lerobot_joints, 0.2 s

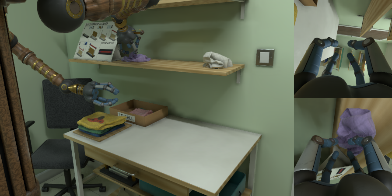R joints 1 101 -104 71 66 -54 -72, 905 225 473, 65 24 -72, -72 48 -49, 49, tips 0 -34 179, 34 0 179, 0 34 179, -34 0 179. L joints 64 81 -138 114 -109 -26 38, 604 111 239, 50 -84 -20, 72 27 63, 49, tips 0 34 179, 35 0 179, 0 -34 179, -34 0 179. Torso joints 452. Base. Camera -358 -878 617, 76 59 -28, 61 -79 -4
{"right_j1.pos": 0.9, "right_j2.pos": 100.6, "right_j3.pos": -104.5, "right_j4.pos": 71.1, "right_j5.pos": 65.7, "right_j6.pos": -53.8, "right_j7.pos": -71.6, "right_grip.pos": 25, "right_thumb_x.pos": 0.0, "right_thumb_y.pos": -34.3, "right_thumb_z.pos": 179.0, "right_index_x.pos": 34.3, "right_index_y.pos": 0.1, "right_index_z.pos": 178.7, "right_middle_x.pos": -0.3, "right_middle_y.pos": 34.4, "right_middle_z.pos": 178.8, "right_ring_x.pos": -34.1, "right_ring_y.pos": -0.1, "right_ring_z.pos": 178.7, "left_j1.pos": 63.8, "left_j2.pos": 80.8, "left_j3.pos": -137.7, "left_j4.pos": 113.9, "left_j5.pos": -109.2, "left_j6.pos": -26.1, "left_j7.pos": 37.5, "left_grip.pos": 25, "left_thumb_x.pos": 0.0, "left_thumb_y.pos": 34.2, "left_thumb_z.pos": 179.0, "left_index_x.pos": 34.7, "left_index_y.pos": 0.4, "left_index_z.pos": 179.1, "left_middle_x.pos": 0.2, "left_middle_y.pos": -34.5, "left_middle_z.pos": 179.0, "left_ring_x.pos": -34.0, "left_ring_y.pos": 0.1, "left_ring_z.pos": 179.1, "t1.pos": 451.6, "forward.pos": 0.0, "left.pos": 0.0, "turn_left.pos": 0.0}

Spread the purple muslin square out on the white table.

{"right_j1.pos": 0.7, "right_j2.pos": 99.5, "right_j3.pos": -104.4, "right_j4.pos": 69.3, "right_j5.pos": 65.8, "right_j6.pos": -52.3, "right_j7.pos": -74.0, "right_grip.pos": 30, "right_thumb_x.pos": 0.0, "right_thumb_y.pos": -39.5, "right_thumb_z.pos": 179.0, "right_index_x.pos": 39.5, "right_index_y.pos": 0.1, "right_index_z.pos": 178.8, "right_middle_x.pos": -0.3, "right_middle_y.pos": 39.3, "right_middle_z.pos": 178.9, "right_ring_x.pos": -39.4, "right_ring_y.pos": -0.1, "right_ring_z.pos": 178.7, "left_j1.pos": 63.8, "left_j2.pos": 80.8, "left_j3.pos": -137.7, "left_j4.pos": 113.9, "left_j5.pos": -109.2, "left_j6.pos": -26.1, "left_j7.pos": 37.6, "left_grip.pos": 25, "left_thumb_x.pos": 0.0, "left_thumb_y.pos": 34.3, "left_thumb_z.pos": 179.0, "left_index_x.pos": 34.8, "left_index_y.pos": 0.4, "left_index_z.pos": 179.1, "left_middle_x.pos": 0.2, "left_middle_y.pos": -34.3, "left_middle_z.pos": 178.9, "left_ring_x.pos": -33.4, "left_ring_y.pos": 0.1, "left_ring_z.pos": 179.1, "t1.pos": 451.6, "forward.pos": 0.1, "left.pos": 0.0, "turn_left.pos": 0.0}
